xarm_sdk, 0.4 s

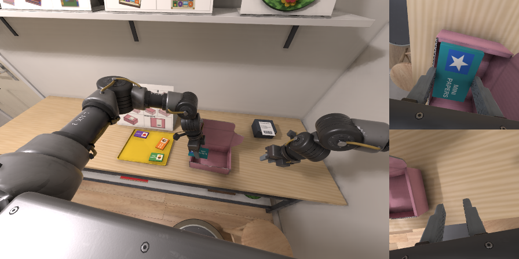R 476 -252 162, 26 20 -95, 4 -98 -19, 29. L 484 65 122, -1 -17 -99, 100 -1 -1, 57. Base. Head 11 49. Camera 127 15 701, 65 13 -75, 19 -98 0
right.set_servo_cartesian([475.7, -252.1, 162.0, -168.4, -15.2, -0.9])
right.set_gripper_position(228)
left.set_servo_cartesian([484.2, 65.3, 121.5, -179.5, 9.7, 89.5])
left.set_gripper_position(440)
base.move(0.0, 0.0, 0.0)
head.move(11.2, 48.7)

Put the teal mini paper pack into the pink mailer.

right.set_servo_cartesian([475.6, -252.0, 162.1, -168.3, -15.2, -0.9])
left.set_servo_cartesian([495.3, -13.1, 106.8, -179.8, 9.8, 89.5])
left.set_gripper_position(364)
